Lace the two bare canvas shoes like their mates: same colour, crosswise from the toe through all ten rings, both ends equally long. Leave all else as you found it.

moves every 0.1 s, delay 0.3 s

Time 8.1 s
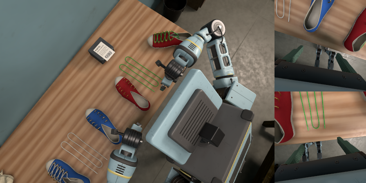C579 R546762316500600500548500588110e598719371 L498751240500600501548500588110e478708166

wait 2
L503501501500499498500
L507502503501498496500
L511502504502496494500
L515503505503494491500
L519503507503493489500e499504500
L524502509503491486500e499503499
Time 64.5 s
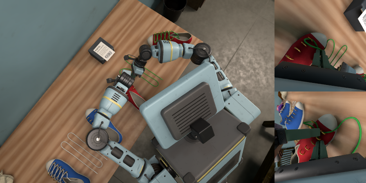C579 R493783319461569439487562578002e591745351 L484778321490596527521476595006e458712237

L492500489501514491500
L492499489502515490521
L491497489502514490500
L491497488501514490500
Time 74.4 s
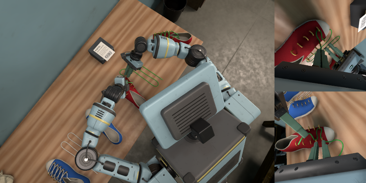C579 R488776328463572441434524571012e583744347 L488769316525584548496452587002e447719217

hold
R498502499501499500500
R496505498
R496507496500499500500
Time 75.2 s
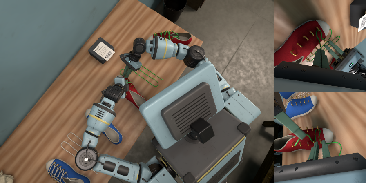C579 R486777328463573442432521570012e581745346 L488769316525584548496452587002e447719217

hold
hold
R500500500500500500488
hold
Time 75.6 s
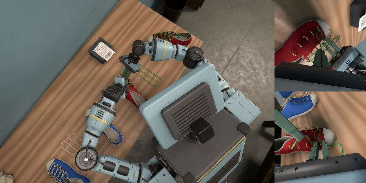C579 R485780326464573442431522569012e580745345 L488769316525584548496452587002e447718217

hold
hold
L499500499
L494500494501499498500
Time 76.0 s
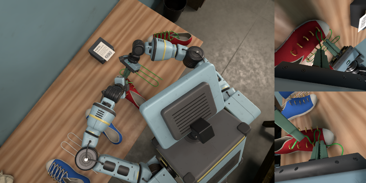C579 R485780326463573442431521570003e580745346 L488769316525584548496452587002e447718217

L488500488502497496500
L479502478503495493500e491509465
L471503469504494491500e490512452
L468506465505495491500e493515448
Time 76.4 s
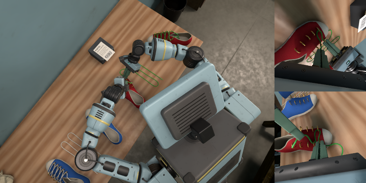C579 R485780326463573442431521570003e580745346 L487769315525584548495452587002e446719215

L469510466504496492500
L478517475503496494500
L488521485502497496500
L495519494501498497500
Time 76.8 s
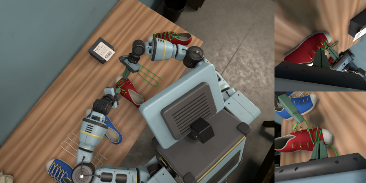C579 R485780326463573442431521570003e580745346 L475771303531577556482447583002e443724196

L498513499
L499507501501499499500
R500500500500500500510 L500502502
R500500500500500500509 L499500503
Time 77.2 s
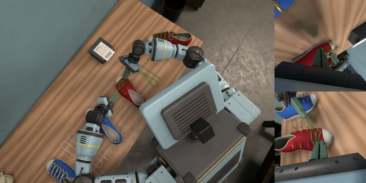C579 R485780326463573442431521570003e580745345 L469778295534572560474446580002e443731185

R501499501 L499500504500499499500
R503495504 L499500506501499498500
R504490506500501499514 L498500507502499498500
R504487501503505497500 L498500508501498498500
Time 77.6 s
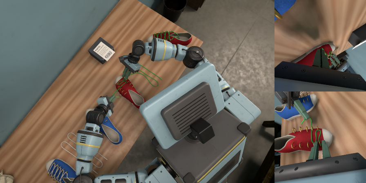C579 R485780326463573442431521570012e580745345 L468780296534572561473446579002e443732186

R502487493506509495500 L498500508501498497500
R500488487507511494500 L498500507502498497500
R498489484508512494500 L497501507502498498500
R498490483509513493500 L497501508501499498500
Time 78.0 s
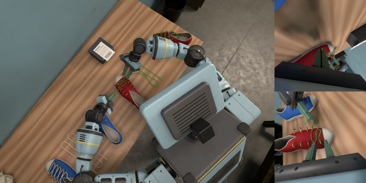C579 R486777327463573443433522571026e582742347 L468780298535570562470445578002e442733188

R498491482508513493500e493473497 L498500508501499498500
R498491482508513493500 L500500507501499498500
R498490482508513493500 L501500506501499498500
R498490482508513493500 L502499505e500497505
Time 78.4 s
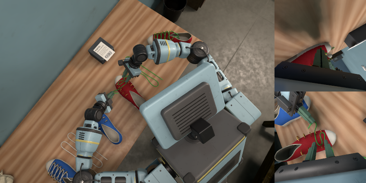C579 R486772321462583459448518584026e583734348 L467780302536567565465445576002e442734190

R498491484508512493500 L504500504
R498492486506510494500 L504500503
R499495489505508496500 L503501502
R498500493503505498500
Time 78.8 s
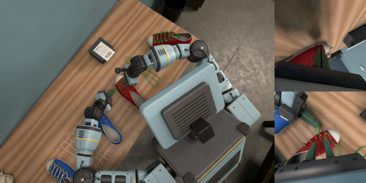C579 R485768313465592481471509595026e578722344 L467780305537565566463445575002e442735192

R498505496501502499500 L501499501
hold
R499502500
hold
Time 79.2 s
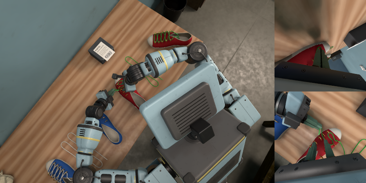C579 R484765308469595492484503599026e573715339 L468780306537565566463445575002e442734193

hold
R500500500500500500494 L501501500499498502500
R500500500500500501500 L502501499499496504500
R500501500500500502500 L504500499498495505500
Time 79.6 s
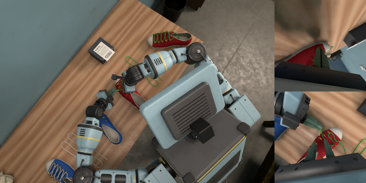C579 R484767308469595493484503599026e572716339 L468780306537565566463445575002e442734193

R500502500499500503500 L505499499498495505500
R500502500499500504500 L508499500499497503500
R500502500499500504500 L510499500499499500500
R500503499499500505500 L508500500499498495500
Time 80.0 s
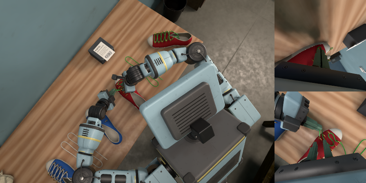C579 R484767308468594493484502599020e572716339 L469781306530568567462445574002e442731193

R500504500499500505500 L505501499498497490500
R500504500499500504500 L504502499497496486500
R500503500499500504500 L505502499497495484500e500505499
R500502500499500504500 L505501499497494483500
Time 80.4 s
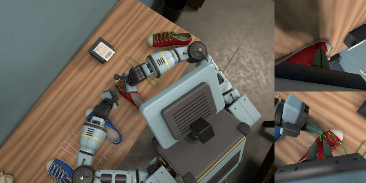C579 R484768308462592491484503599020e575718342 L473780306528569567459446573002e442730194

R500502500499500503500 L504501498497494484500
R500502500500500502500 L504502498497496486500
R500501500500500502500 L503501499497497488500
R500501500 L503500500498497492500
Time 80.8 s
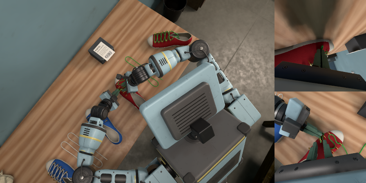C579 R484770308456589490484503599020e578720344 L475781305539564566442461572002e442732193

L502500500499498495500
hold
hold
hold
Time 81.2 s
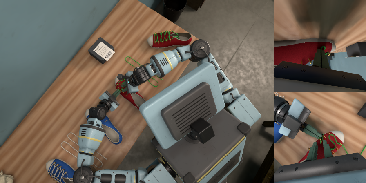C579 R484770308454588489483503599020e579721345 L476781305546560566433475570002e442736193

hold
hold
R499501500499501503489
R499503500498501507500
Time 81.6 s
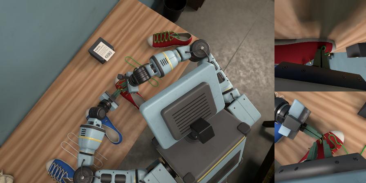C579 R484770308454588489483503599020e579721345 L477781305547559566431477569002e442736193

R499505500497501512500e514507509
R499506500497502515500e518511511
R499506500497502514500e518516511
R499505500497501512500e514516508
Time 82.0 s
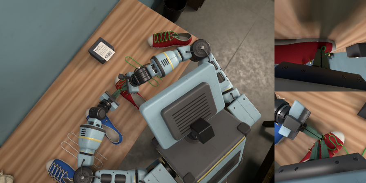C579 R483771308449585489484504599008e580722346 L477781305547559566432477569002e442736193

R498504499498501508500
R497504499499501505500
R497505499
R496504499 L500501500
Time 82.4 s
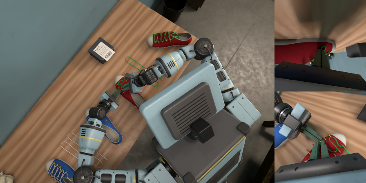C579 R483774307432572486485505599008e587728350 L477781305547559566432477569002e442736192

hold
R499501500
R500500501500500500492
hold
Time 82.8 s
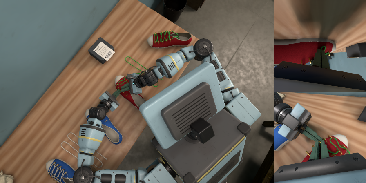C579 R482775307429569486486505599008e587731350 L477781305547559566432477569002e442736193

hold
hold
hold
hold
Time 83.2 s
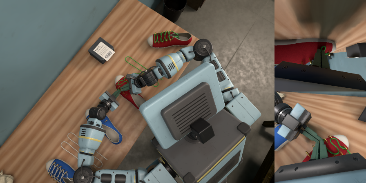C579 R481776307429569486486505599003e587731350 L477781305547559566432477569002e442736193

L500500500500500500510
L500500500500500500506
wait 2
R501499500500500499500 L499498498
R502498500500500496500 L496495494
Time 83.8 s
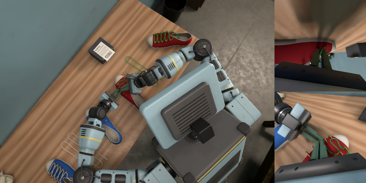C579 R481776307429569486486506599003e587731350 L477781305547559566431477569010e442736193

R504495500500500492500 L495489492
R507493500500500489500 L498484493
R510490501500499489500 L503477497500500500513
R511485504500498493500 L511469503
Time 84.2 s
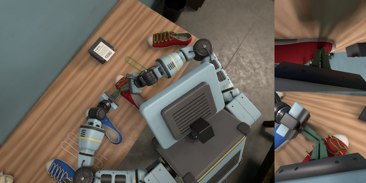C579 R482775307431571486486506599003e587730350 L476780304547559566432477569005e442736191

R512482507500498498500 L517471508e500482510
R513481509499497501500 L520482510
R511482509498496502500e516494506 L517493509
R507487507499497502500 L510500507
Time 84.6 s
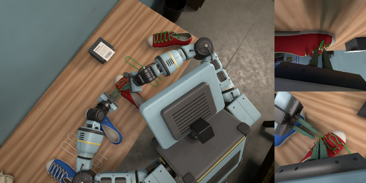C579 R486770308442580485486508599003e586724349 L477770302547559566431477569018e442732189

R504493504 L504503505
R501498501500499501500
hold
R500500500
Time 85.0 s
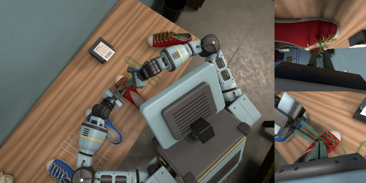C579 R490763311441578481481509598003e593721352 L484766306547559566432477569018e442727194

hold
L501501501500499500496
L502502502500498499500
L503503504500496499500
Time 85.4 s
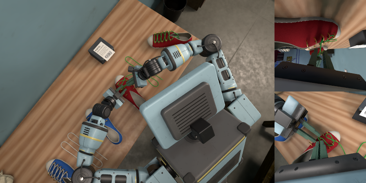C579 R491762312440578481480509598003e593721352 L485766307547559566432477569018e442728195

L503505505500493499500
L503504505501494499500
L503502503501496499500
L502501501
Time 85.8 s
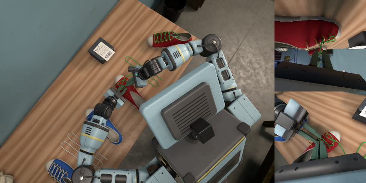C579 R491762312440578481480509598003e593721352 L485767307545559567429478567014e442727196

L501500501500499500500
hold
hold
L499501500500500500486
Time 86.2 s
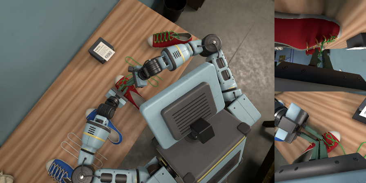C579 R491762312440578481480509598003e593721352 L486769309541557571424478561014e443726196

hold
L500500500
hold
hold
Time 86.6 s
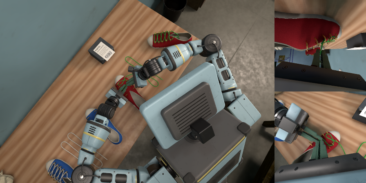C579 R491762312440578481480509598003e593721352 L486769309541558571424478561002e443725197

hold
R500500500500500500510
R500500500500500500507
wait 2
R501499500
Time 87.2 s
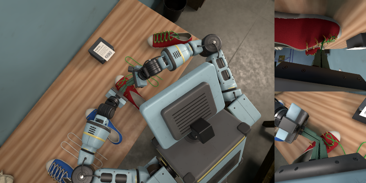C579 R491762312440578481480509598003e593721352 L486769309540558571424478561001e443725197

R502498501
R504495502
R507491503
R508491503498500499500 L500500500500501501500
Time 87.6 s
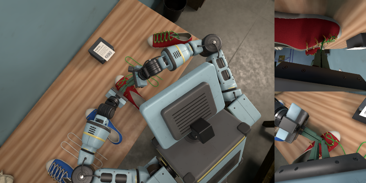C579 R491762312440578481480509598009e594721352 L486769309541558571424478561001e443725197

R508495503496500498500 L500500500500503502500
R506500503494499496517 L500500502501507504500
R505504503492498495500 L500501504501511507500
R504506503492498495500 L500501504501513508500
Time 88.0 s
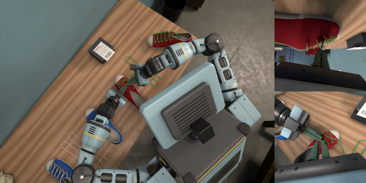C579 R494759313441578479480511597009e596720353 L486769309541558571425477562001e443725197

R504506503492499495500 L500500504501514509500
R504506503492499495500 L500500504501515510500
R504506503492499495500 L500500505501515509500
R504506503492499495500 L501500505500515509500
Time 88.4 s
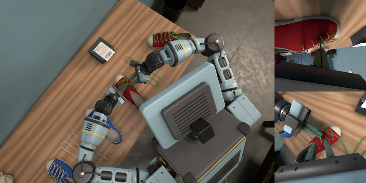C579 R496761314447579469479524595026e597724354 L486769311546561564439469573001e443728200

R504506503492498495500 L501501504500514510500
R504506503491498495500e499507500 L500501504501514510500e503495516
R504506502491499495500 L500501504501515509500
R504506502492499495500 L500500504501515509500
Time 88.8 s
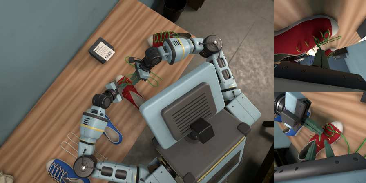C579 R498763315454578458480537591026e597728354 L487769313551568553463461584001e443729206

R504506503492498495500 L500500505501514510500
R504506503492498495500 L500501505501514510500
R504506503492499495500 L500500505501515509500
R504506503492499495500 L500500504500515509500
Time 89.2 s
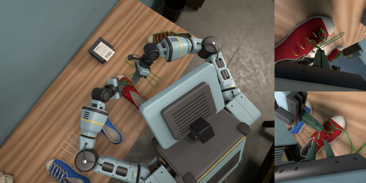C579 R500766316461575447481550585026e597732354 L487769314551574543489456589001e445728213

R504506502492498495500 L500501504500514510500
R504506502492498496500 L500501505501514510500
R504505503493499496500 L501501504501515509500e507493515
R503505502494499496500 L500501504501515509500e507493514
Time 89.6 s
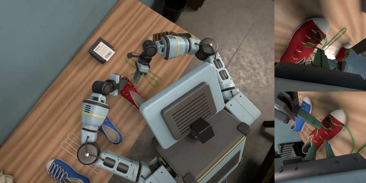C579 R502768317468571437484562577026e595736353 L487769316548581532516456588001e447727221

R502506499495499497500e497504498 L500500505501514509500e507493515
R501507496497500498500 L500501504501512508500
R499506494499500499500 L500502503501511507500
R498506494 L500506502500507505500
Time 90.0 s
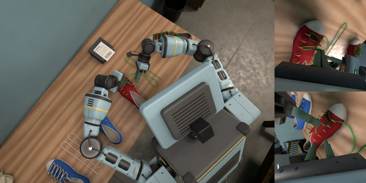C579 R503770318474565429486570570026e594740353 L487770318543587523542458581001e450724228

R498503496 L500508501500503503500
R499502498 L500508500
hold
hold
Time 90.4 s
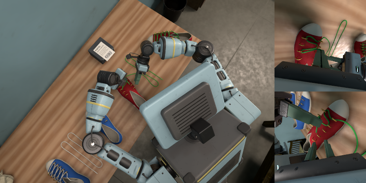C579 R503773316475565428487572569026e593741352 L487771320537591519556462574001e453723233

hold
R500500501499500500494 L500500500500500499500
R500500500 L501501499499498498500
R500501499500500500500 L502502498497496497500
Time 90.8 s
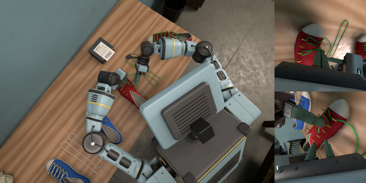C579 R502773316475565428487572569026e592741352 L487773319537591518556462574001e453724233

L503502498496495495500
R500501499 L504503498496495495500
R499501499 L505503496498496497500
R499502499 L506503494501497498500
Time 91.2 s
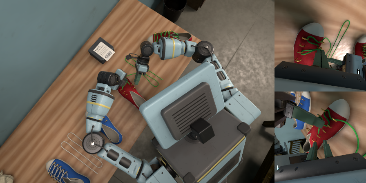C579 R502773316475564428487572568020e592742352 L487773319540590517552462577001e453725233

R499502498 L505502495506497499500
L503500497511495500500
R500501498 L502499498514493500500
R500501498 L503499498516492499500e489501472
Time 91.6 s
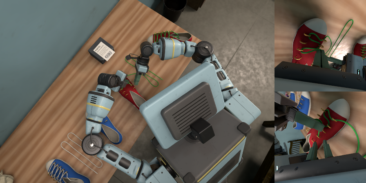C579 R502774315475564428487572568020e592742352 L490775317543588519545461580001e452726231

R499501498 L503498498517492499500
R499501499499501500500 L503498497517492500500
L503499497514493500500
R500501500 L502499498511495499500
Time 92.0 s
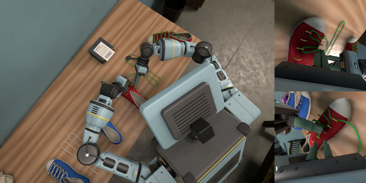C579 R502775314475564428487572568020e592742352 L491774316540581543537443574001e447727220

L502499499508497499500
R500501499 L501500500505498499500
R500500499 L501500500503499500500
hold
